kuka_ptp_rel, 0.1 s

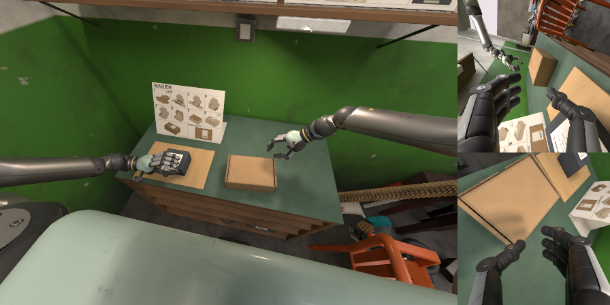R joints 94 39 -121 85 -32 31 89, 581 -110 951, -5 62 -78, 55 67 50, 26, tips 0 -23 144, 23 21 147, 0 21 146, -23 22 146. L joints 64 82 -119 94 13 61 60, 405 310 955, 20 -96 -20, -20 16 -97, 42, tips 0 30 145, 23 -30 147, 0 -29 146, -23 -30 147. Torso joints 815. Base. Head 11 54. Camera 126 16 1532, 57 12 -81, 20 -98 0

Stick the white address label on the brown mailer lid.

R: PTP_REL {A1 0.97, A2 -0.18, A3 -0.18, A4 1.65, A5 -0.87, A6 -1.84, A7 0.24}
R: GRIP(26.3)
L: PTP_REL {A1 -2.44, A2 -1.50, A3 2.39, A4 -6.78, A5 1.89, A6 7.18, A7 -0.18}
L: GRIP(37.9)
